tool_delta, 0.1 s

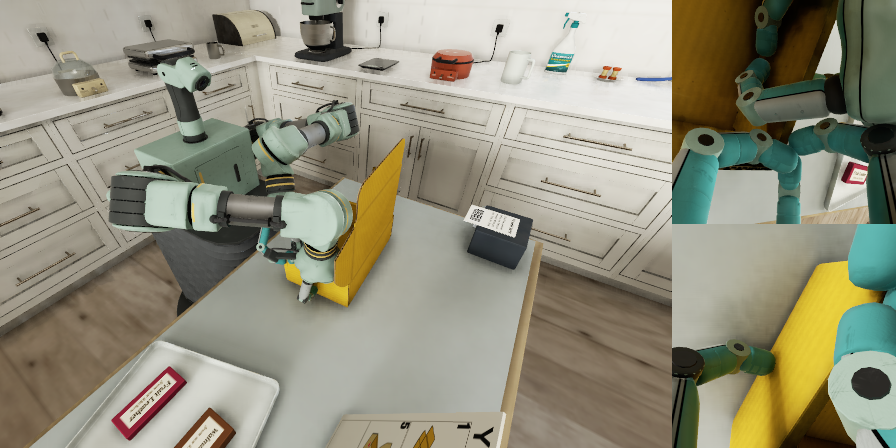R -42 526 418, -8 97 21, 51 -14 85, 11, tips 0 -16 133, 10 7 131, -10 7 131. L -99 474 434, 11 79 -60, 47 -57 -67, 2, tips 0 13 131, -1 1 121, -13 -3 131. Base. Camera 555, 0 64 76, 100 1 0

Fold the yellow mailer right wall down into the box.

R499500500500500500502t500499500i500501501m499501500 L504494512501500499498t500496499i505496509m506501498 B500500500
